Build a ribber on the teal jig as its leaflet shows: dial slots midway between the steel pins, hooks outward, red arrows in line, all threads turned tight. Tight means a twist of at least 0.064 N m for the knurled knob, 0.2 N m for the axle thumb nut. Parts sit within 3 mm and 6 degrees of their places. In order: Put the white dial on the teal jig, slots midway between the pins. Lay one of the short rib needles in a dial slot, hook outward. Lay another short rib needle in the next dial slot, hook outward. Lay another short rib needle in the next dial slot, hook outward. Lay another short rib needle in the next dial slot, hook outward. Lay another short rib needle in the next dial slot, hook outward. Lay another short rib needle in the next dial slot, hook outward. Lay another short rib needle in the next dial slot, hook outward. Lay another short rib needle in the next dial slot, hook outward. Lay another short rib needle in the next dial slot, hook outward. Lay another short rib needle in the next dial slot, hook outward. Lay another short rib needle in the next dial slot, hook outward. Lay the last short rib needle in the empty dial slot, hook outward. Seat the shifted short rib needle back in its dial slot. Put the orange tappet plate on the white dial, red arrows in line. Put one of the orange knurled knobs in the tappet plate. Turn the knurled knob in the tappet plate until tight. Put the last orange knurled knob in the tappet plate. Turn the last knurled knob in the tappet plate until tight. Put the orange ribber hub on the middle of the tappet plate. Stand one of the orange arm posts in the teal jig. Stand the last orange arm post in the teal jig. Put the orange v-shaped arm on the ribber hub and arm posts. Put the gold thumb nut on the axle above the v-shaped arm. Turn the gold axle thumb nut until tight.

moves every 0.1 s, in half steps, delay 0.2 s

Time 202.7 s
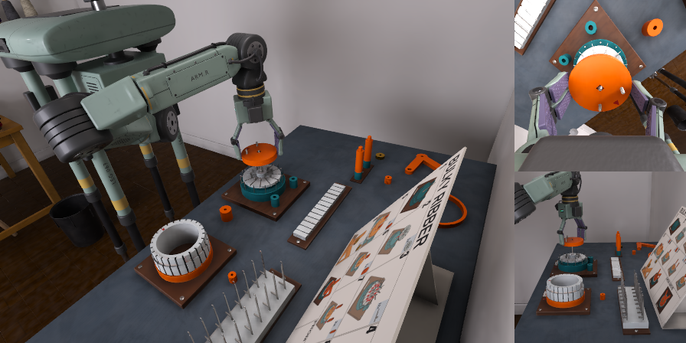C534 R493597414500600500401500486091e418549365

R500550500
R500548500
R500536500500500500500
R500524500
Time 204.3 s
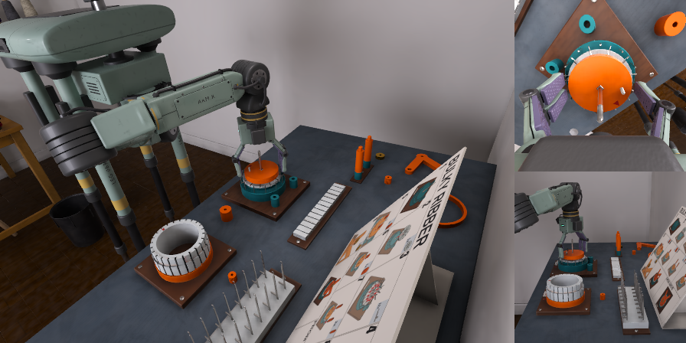C534 R493611414500600500401500486103e418555363

R517436494500488500500
R547432486500464500500
R578442478501446502488
R597454475501438502500
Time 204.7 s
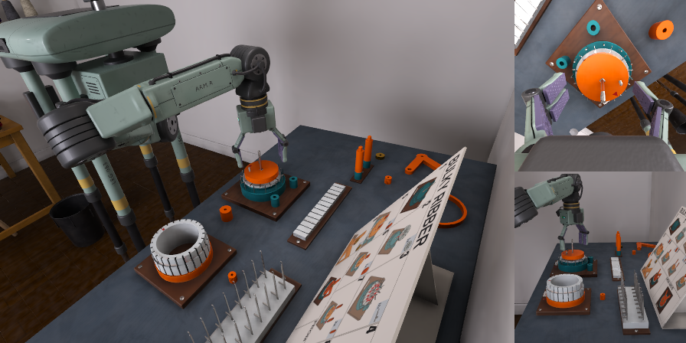C534 R497599413500600500403500475100e422551365

R606466475500436500479e596510513
R612476474497434499500e596508520
R613484476497436499482e596512524
R615492480499436498500e596516529
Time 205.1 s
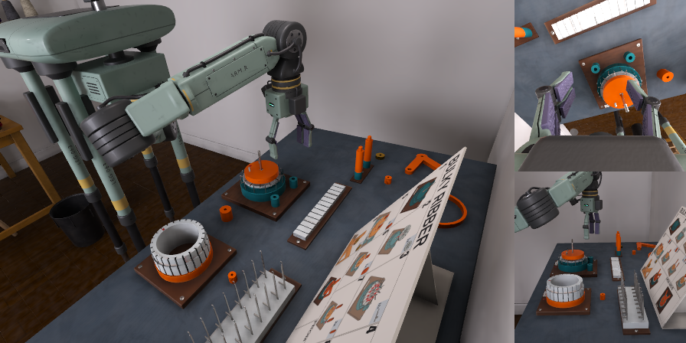C534 R518591407499600500424500435076e441554367

R614502482499436498479e593516535
R613508485499436498500e592516542
R612518492498436496482e590518547
R610530498498438496500e585520552
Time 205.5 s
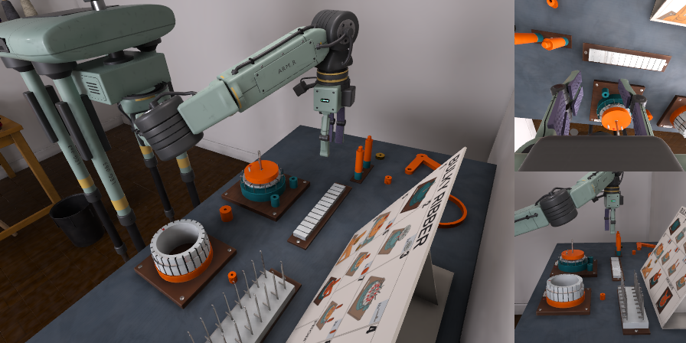C534 R542590404499600501461501408051e461557375

R609542505498436496480
R602556513498436496500
R591570522496436497500
R579582530496436497500
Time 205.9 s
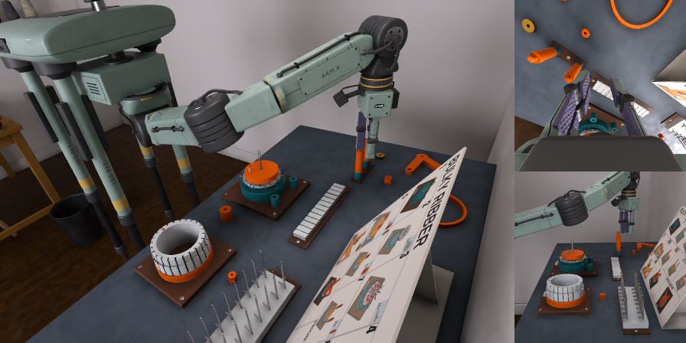C534 R564598405499600501505501400028e479562386

R560580531499444498500
R536566525499460498500e525528524
R519546515499476498500
R506522508499490498500
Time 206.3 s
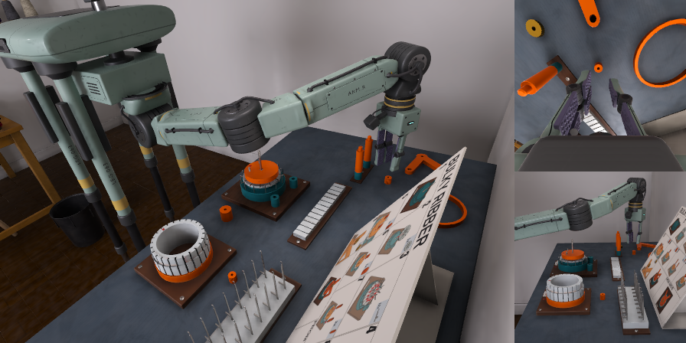C534 R576614410499600501543501410028e489570396

R501510502
hold
hold
hold
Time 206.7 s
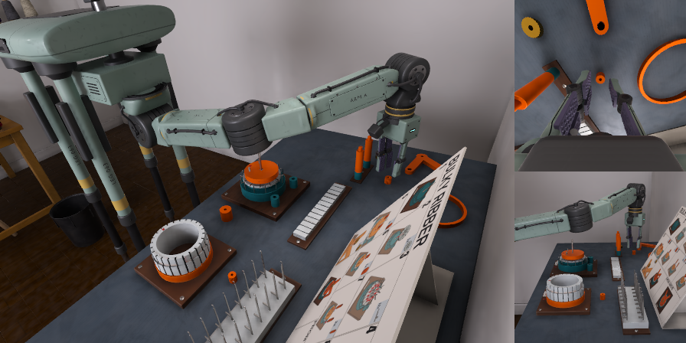C534 R577617411500600500547500412028e489571395

R500510500
R500520500
R499526498
R500524500
R500516500
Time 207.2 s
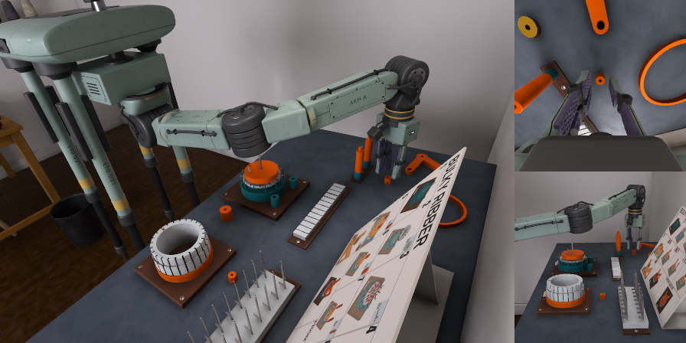C534 R577619411500600500547500412028e489573395

R500508500
R500502500
hold
hold
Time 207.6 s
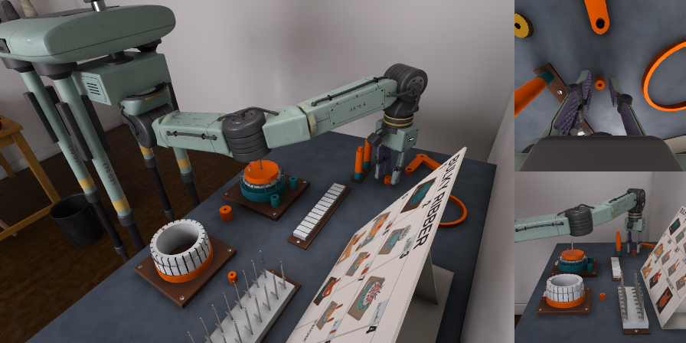C534 R577622411500600500547500412028e489575394

R500500500500500500479
hold
hold
hold
hold
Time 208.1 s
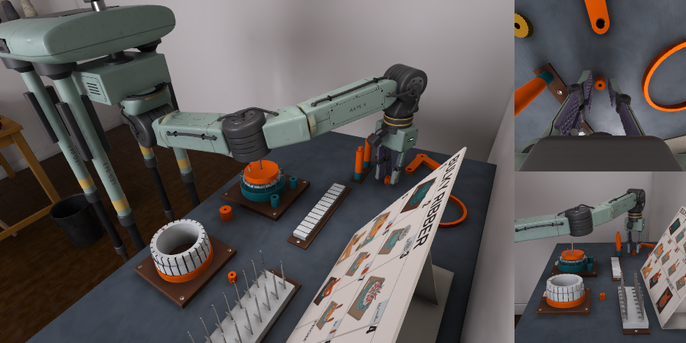C534 R577622411500600500547500412018e489575394

hold
hold
hold
R500498500
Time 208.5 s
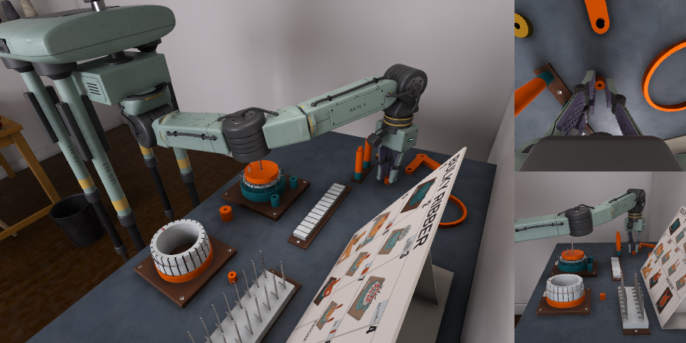C534 R577622411500600500547500412014e489575394

R500496500
R500480500500494500500
R500456500500488500500
R494430501500478500500e496462506
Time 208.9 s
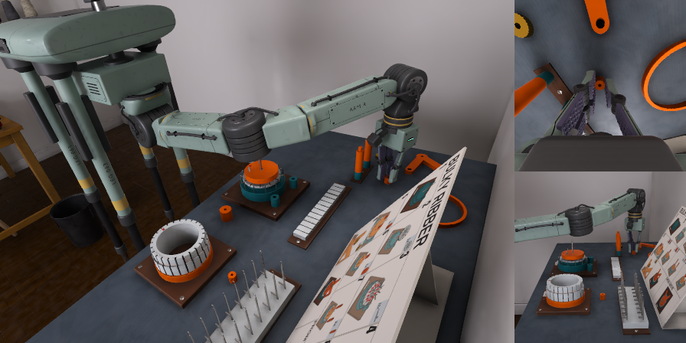C534 R577622411500600500547500412014e489574394

R481412502500466500500e492450502
R469402504500458500500e481448494
R454408507500456500500e474456484
R439416507500456500500e463464469
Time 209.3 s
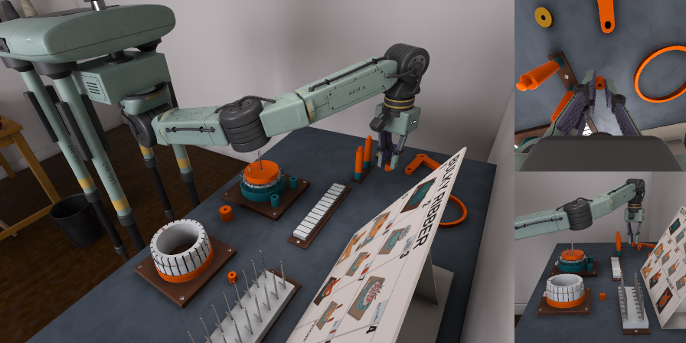C534 R574606411500600500563500422014e487565394

R426426507501456502500e452466461
R414438511501454502500e439454456
R406454512501456502500e431460454
R400468513501456502500e433478453
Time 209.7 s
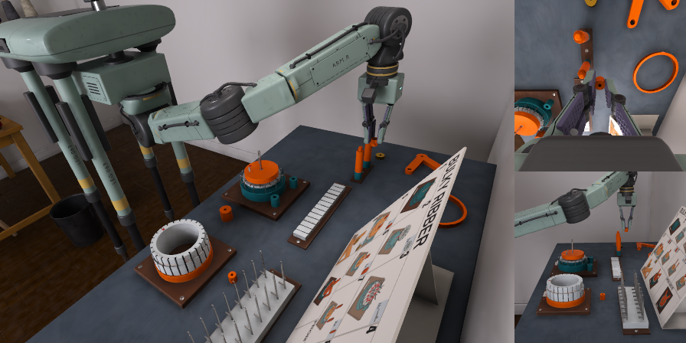C534 R561589413501600500585499447014e477556387

R395476513502456504500e435494454
R393484514502456504500e434496456
R393492514502456504500e425486461
R393500514501456502500e424490463
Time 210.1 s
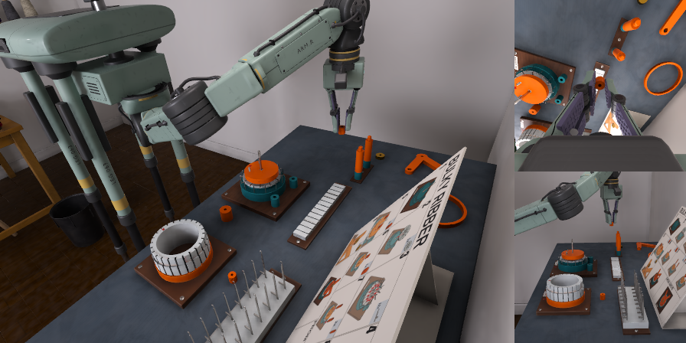C534 R540582416501600500597499476014e462553377

R395508513502456504500e431508464
R397514512502456504500e429506468
R395520513502456504500e422500473
R398526514501456502500e425510474
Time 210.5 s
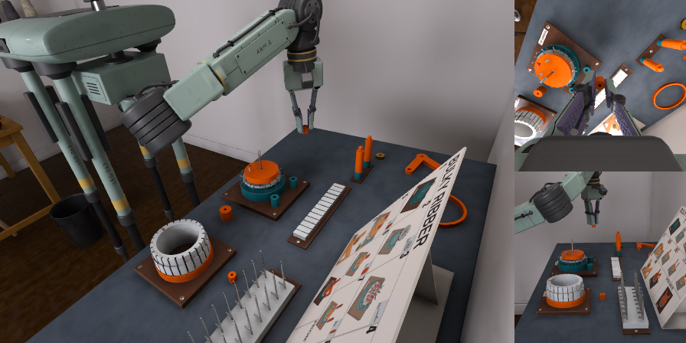C534 R518583419501600500600499508014e446553369

R400536513501456502500e422510478
R418542511501462502500e436514482
R448544508502474504500e462524485
R476536505502486504500
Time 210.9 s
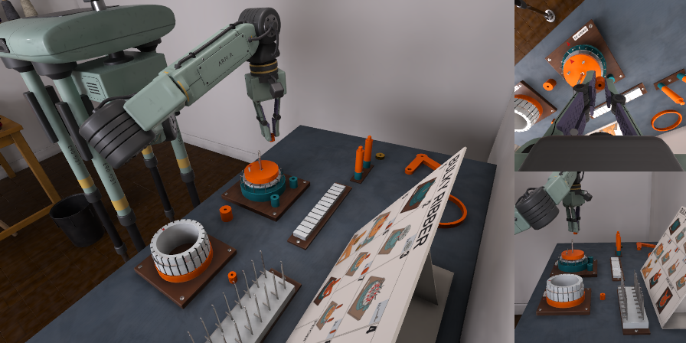C534 R497589422501600499592499539014e430554364

R492522502501494502500
hold
hold
hold
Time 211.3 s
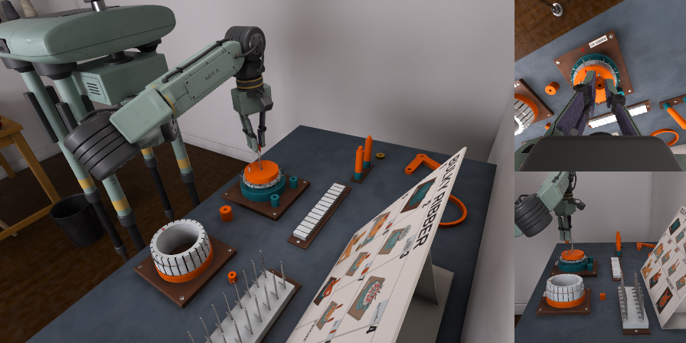C534 R492595423500600500588500548014e428558363

R501502497
R502502495
R502504495
hold
R500506500
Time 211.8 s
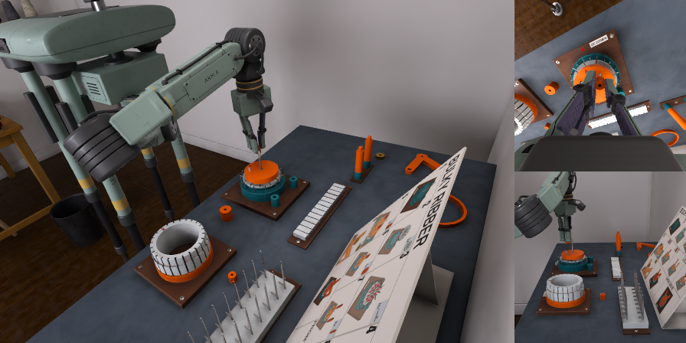C534 R492595422500600500588500548014e428558363

R498508501
R500510500
R500510500
R500510500
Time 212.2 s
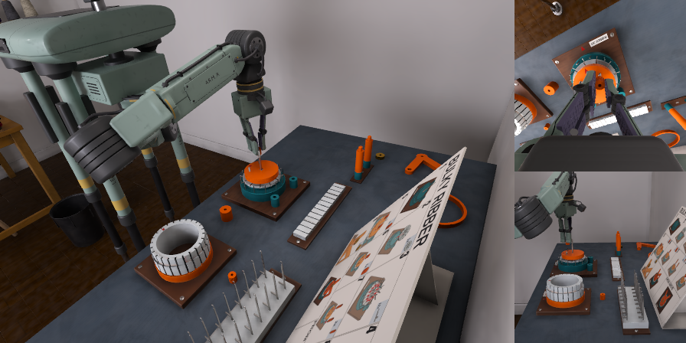C534 R492596422500600500588500548014e428559363

R500510500
R500512500
R500512500
R500510500
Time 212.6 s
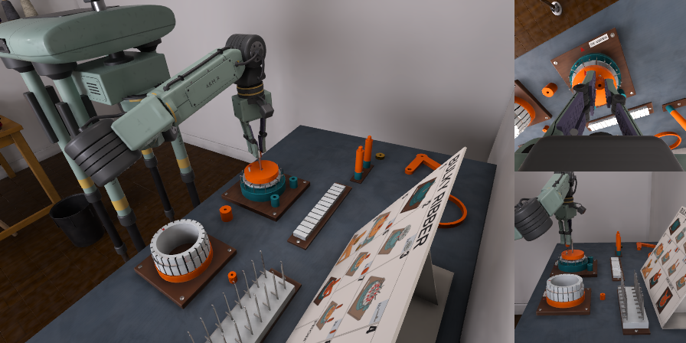C534 R492599422500600500588500548014e428560362

R500510500
R500510500
R500512500
R500510500
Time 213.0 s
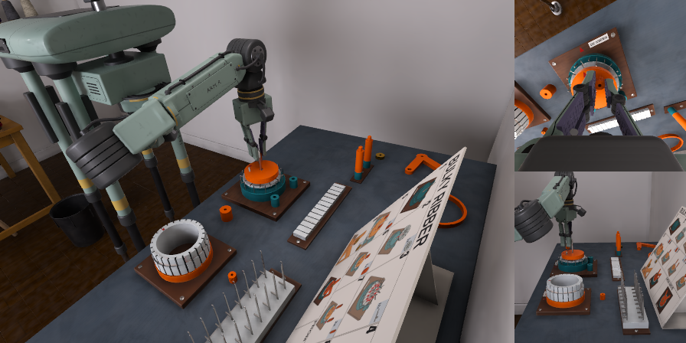C534 R492601422500600500588500548014e428562362

R500510500e495500498
R500508500
R500500500
hold
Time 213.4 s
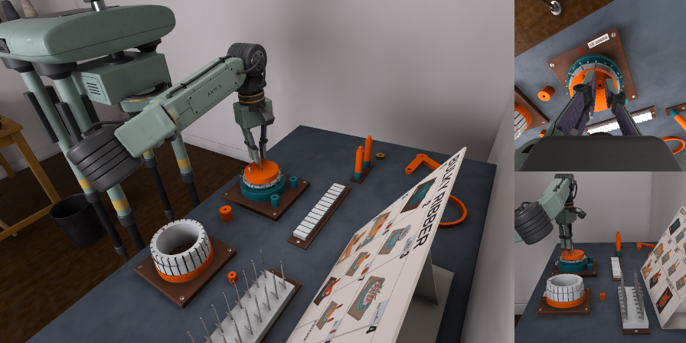C534 R492603422500600500588500548014e428562362

hold
hold
hold
hold
R500502500500548500500
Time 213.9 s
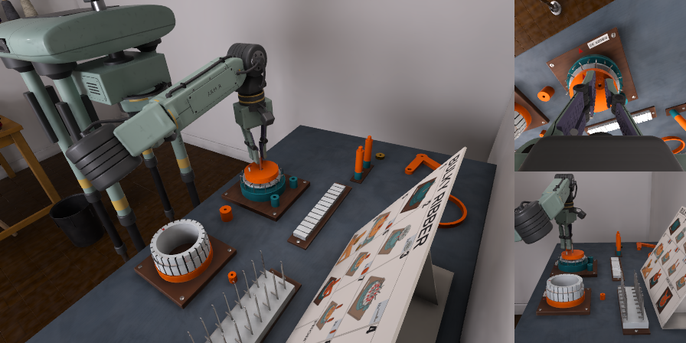C534 R492603422500600500588500548014e428562362

R500502500500598500500e475452512
R499502498500620500500
R499502498500620500500e476456514
R500502500500620500500e486474509
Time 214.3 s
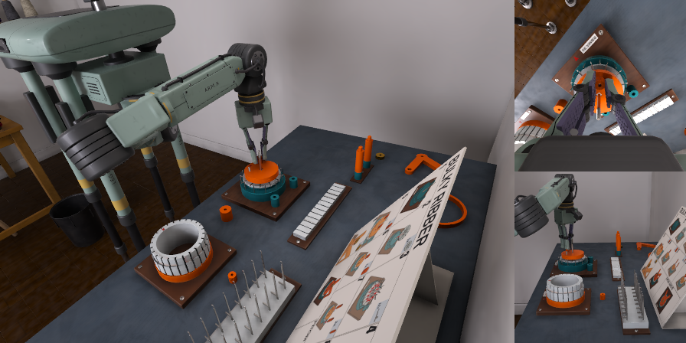C534 R492603422500600500600500494014e424554364

R500502500500622500500e497492504
R500502500500620500500e504508498
R500502500500622500500e505510496
R500504500500620500500e500500500
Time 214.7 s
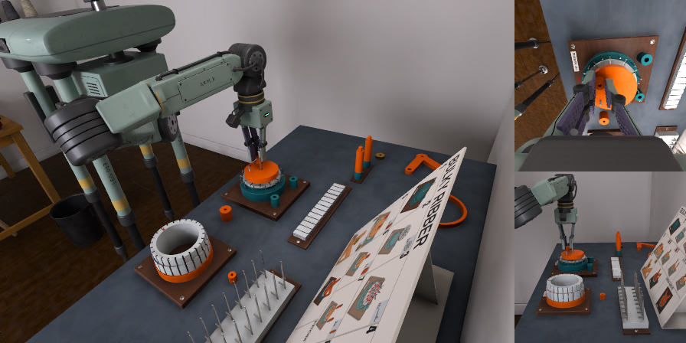C534 R492603422501600500559500419014e422551365

R500504500500620500500e500498500
R500504500500620500500e501504497
R500504500500620500500e499500498
R500504500500620500500e498498501
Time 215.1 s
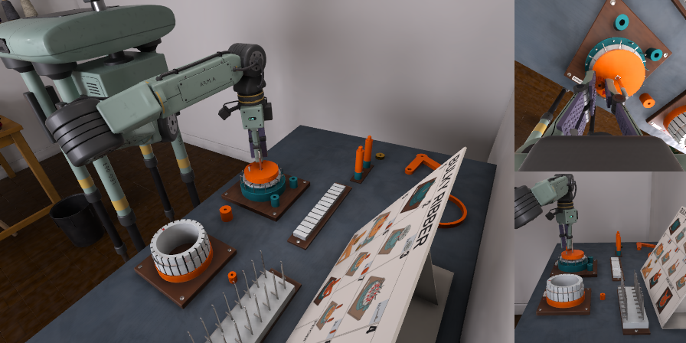C534 R492603422501600499476499403014e423551365

R500504500502620499500e499504498
R500504500502622499500e501506497
R500504500500622500500e503506496
R500504500500618500500e502504499
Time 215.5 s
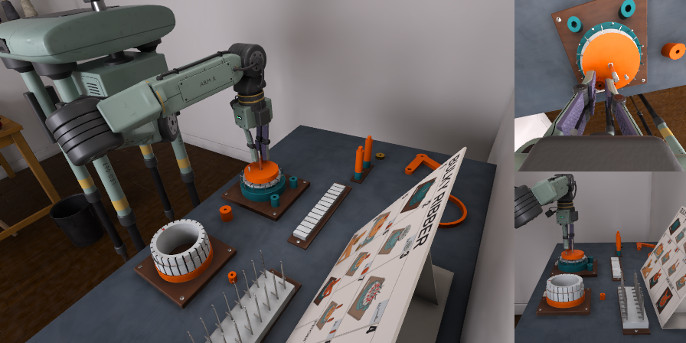C534 R492603422500600500410500457014e423551365

R499504498500610500500
R499504498500572500500
R499504498500530500500
hold
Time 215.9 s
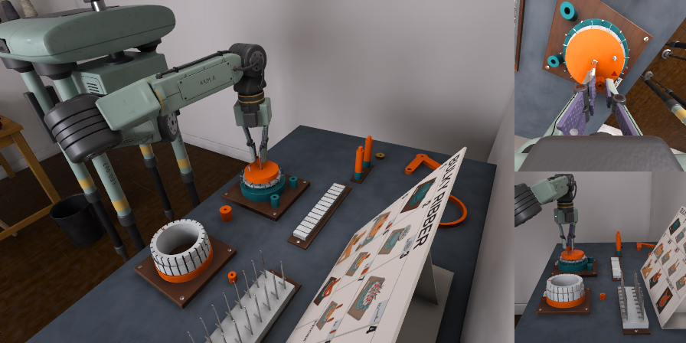C534 R492603422500600499404500528014e421548366

hold
R500500500500500500500
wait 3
R500500500500500500510
R500500500500500500505
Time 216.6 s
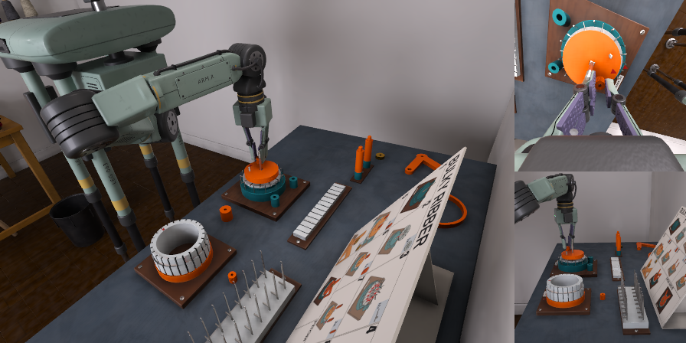C534 R492603422500600500405501531014e421548366

hold
hold
R500500500500496500500
R499500498501458502500
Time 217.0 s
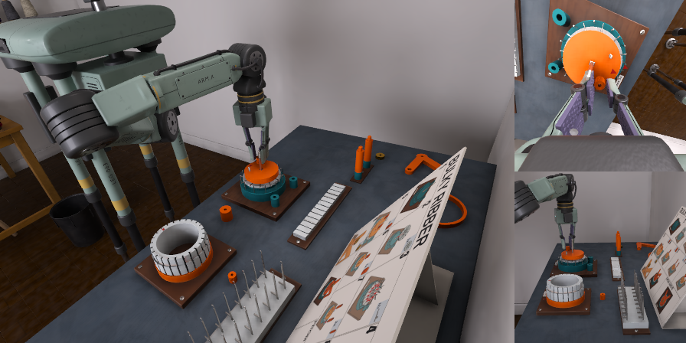C534 R492603422500600500405501531019e421548366

R498498496501412502500
R501500497500386500500
R502500499500380500500e530558483
R500500500498378501500e517526494
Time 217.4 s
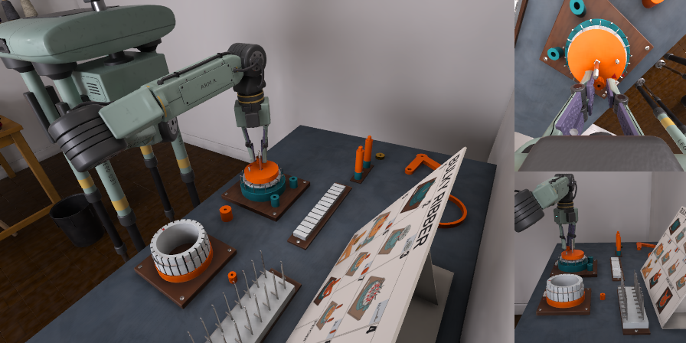C534 R492603421500600500402500480019e425557363

R500500500498380501500e502500499
R500500500500380500500e501498502
R500500500500378500500e500502500
R500500500500380500500e496494502
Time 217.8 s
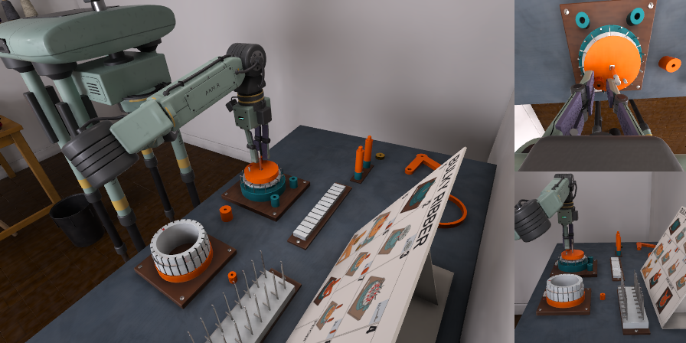C534 R492603422500600500453500412019e427561362

R500500500500378500500e496494502
R500500500500378500500e503502501
R502500499500380500500e500500500
R500500500500380500500e496494502
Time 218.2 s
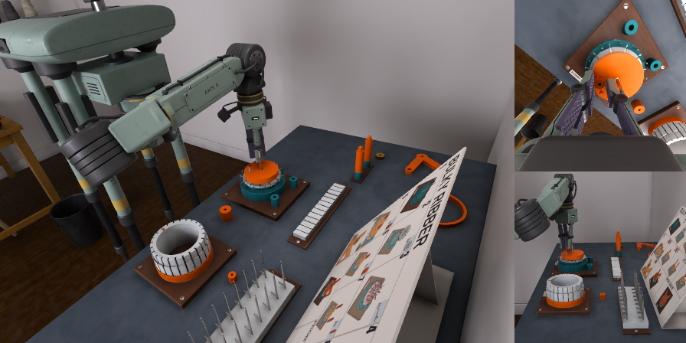C534 R492603422501600500538500407019e426561362

R498500501500380500500e500502500
R500500500500380500500e502504499
R500500500500378500500e501496502
R500502500500378500500e501498502
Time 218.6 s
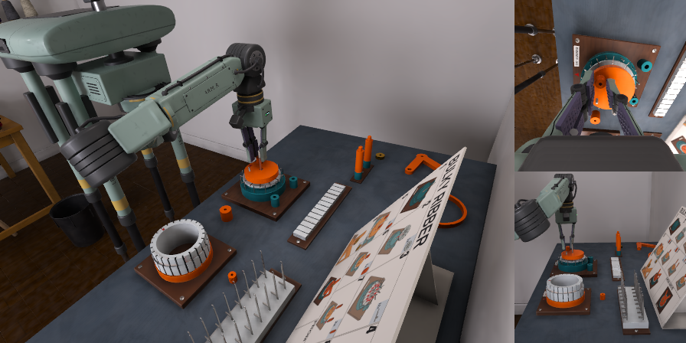C534 R492603422500600500595500470019e426561362

R500504500500382500489e503502501
R500502500500418500500e503502501
R500500500500466500500
hold
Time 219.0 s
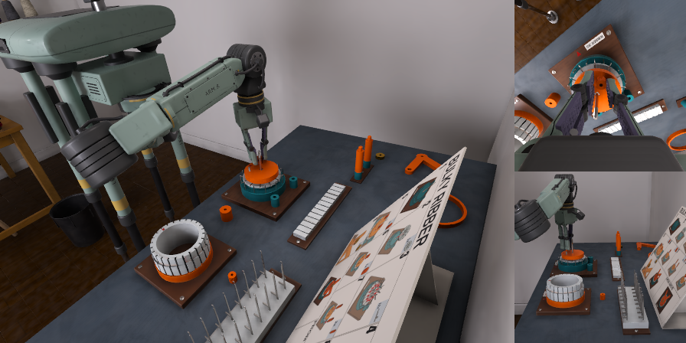C534 R492603422500600500589500545016e426561362

R500500500500500500500
hold
R500500500500504500500
R500500500500540500500
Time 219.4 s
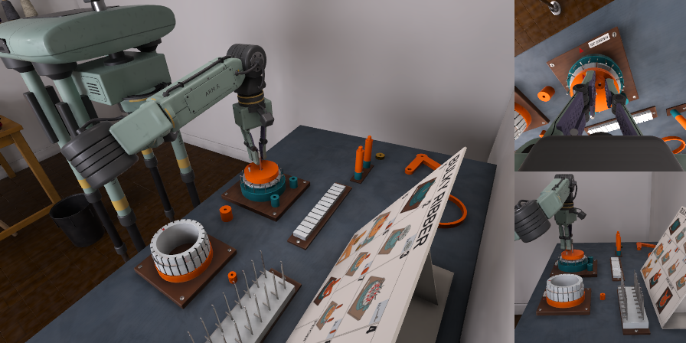C534 R492603422500600500588500548014e426561362

R500500500500586500500e478452513
R500500500500612500500
R498500501500620500500e484466512
R500500500500622500500e496496502
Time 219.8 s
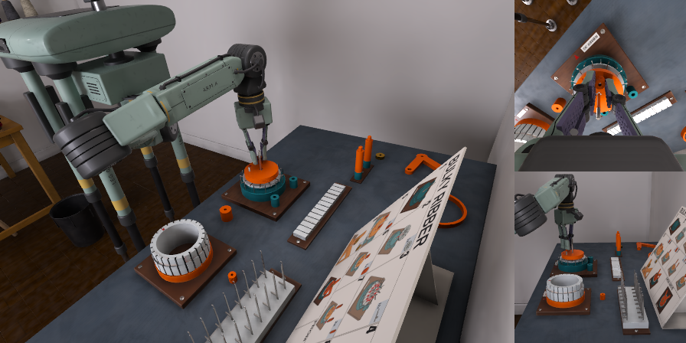C534 R492603422500600500600500499014e423553364

R500500500500622500500e500502500
R500500500500622500500e499494503
R500502500500622500500e500498500
R500502500500620500500e502502499
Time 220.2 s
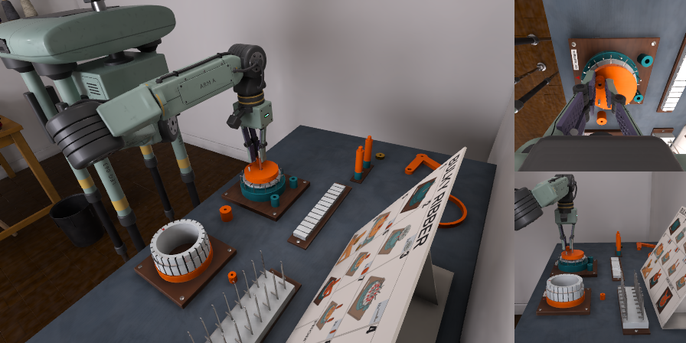C534 R492603422500600500563500422014e422551365

R500502500500622500500e498496501
R499502498500620500500e498498501
R499502498500620500500e502504499
R499502498500620500500e505510497
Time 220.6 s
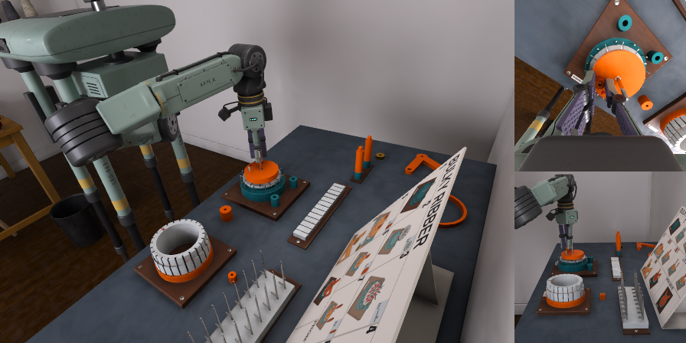C534 R492603422500600500480500402014e422551365

R501502497498620501500e502500499
R500502496498620501500e500500500
R500502496498622501500e502504499
R500502496498622501500e495490503
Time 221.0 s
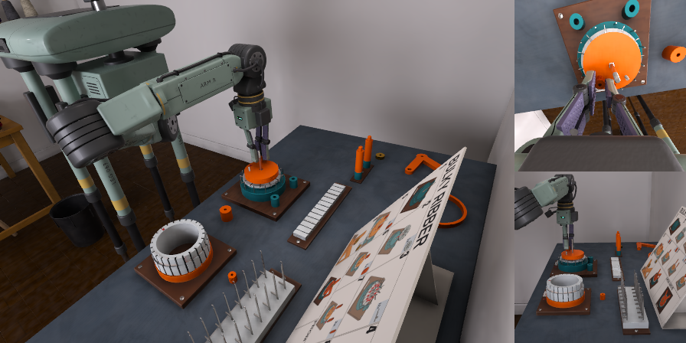C534 R492603422500600500412500452014e423552365

R500502496498620501500e494486505
R500502496497580499500e496496500
R500502496497536499500
hold
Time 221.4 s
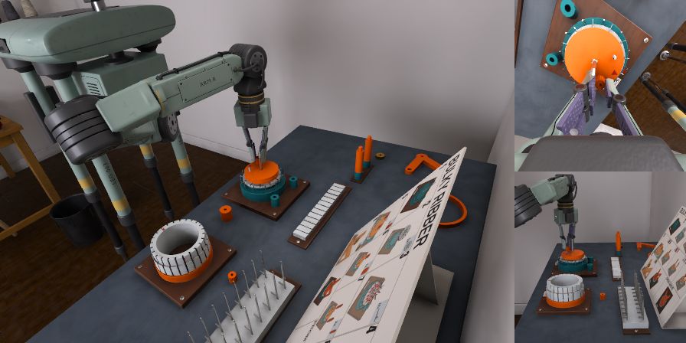C534 R492603422500600500404500527014e422551365

hold
R500500500500500500500
hold
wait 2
R499500498500500500510
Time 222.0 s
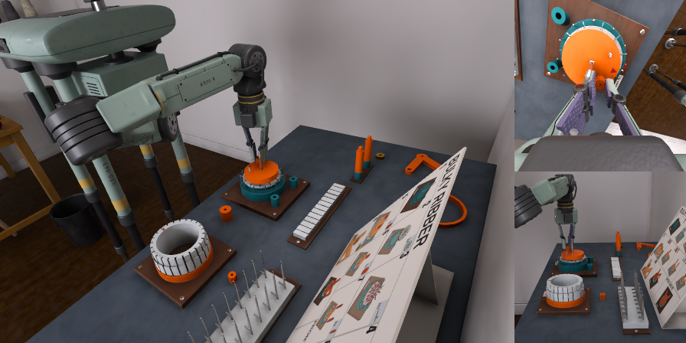C534 R492603422500600500405500530014e422550365

R500500500500500500505
hold
hold
hold
R499500498500468500500
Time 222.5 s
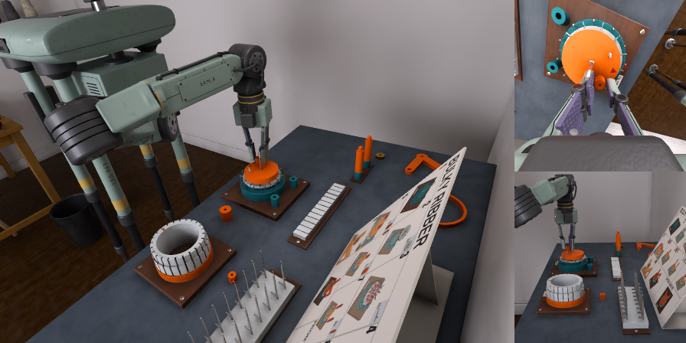C534 R492603422500600500405500530019e422550365

R500498496500422500500
R500496496500390500500
R501498497498382501500e520534490
R500500500498380501500e508508498
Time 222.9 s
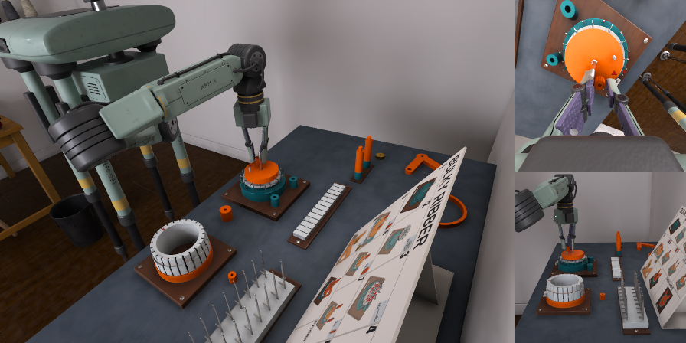C534 R492603422500600500400500494019e426559362

R501500502500380500500e503500501
R500500500500378500500e498498501
R500500500500380500500e502504499
R500500500500382500500e504508498
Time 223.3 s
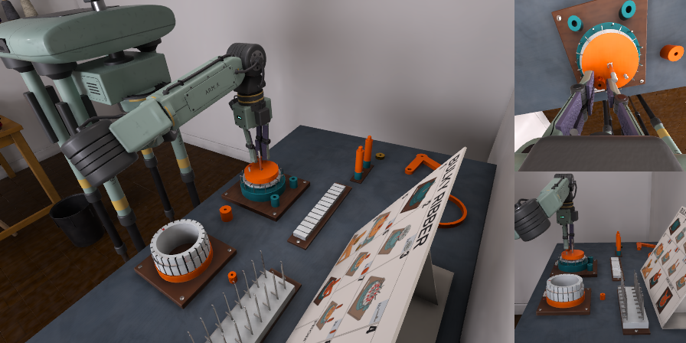C534 R492603422500600500441500419019e426560362

R500500500500378500500e500502500
R500500500500378500500e498498501
R502500499500380500500e500500500
R502502499501380502500e501496502
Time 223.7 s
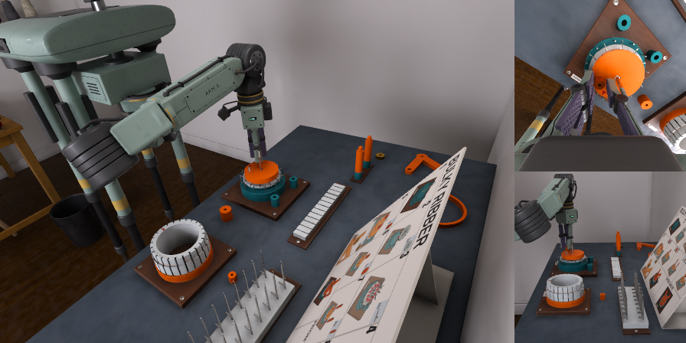C534 R492603422501600500524500403019e426561362

R500500500500382500500e499494503
R500500500500380500500e503500501
R500500500500380500500e500498500
R500502500500378500500e498496501
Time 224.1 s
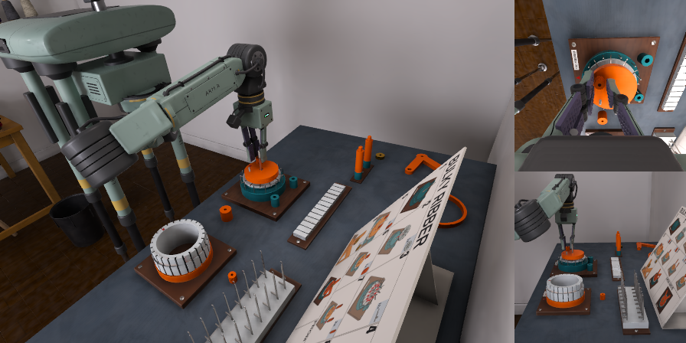C534 R492603422500600500589500455019e426560362

R500502500500378500488e500500500
R500502500500408500500e500502500
R500502500500454500500
hold
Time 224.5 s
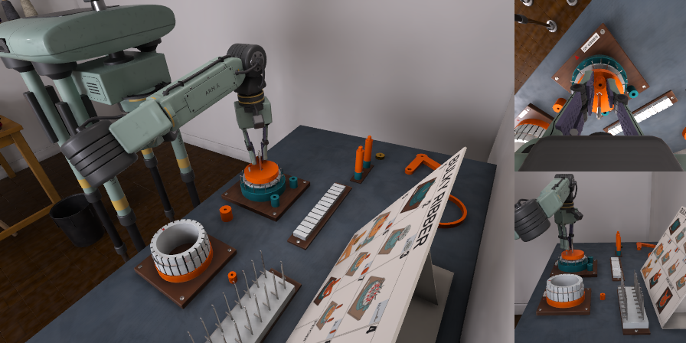C534 R492603422500600500592500538017e427560362

hold
hold
hold
R500500500500532500500
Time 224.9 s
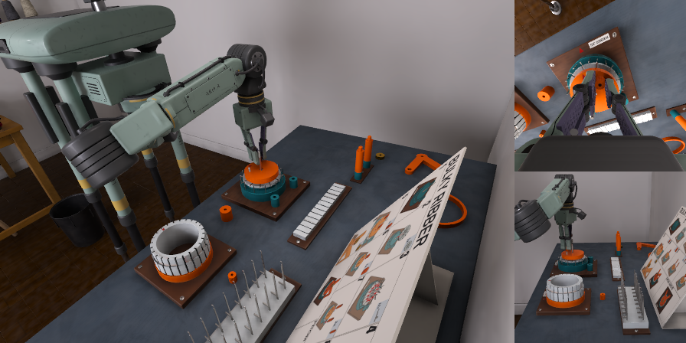C534 R492603422500600500588500548014e427561362

R500500500500578500500e478452513
R500500500500610500500
R500500500500618500500e481464511
R500500500500620500500e495492503
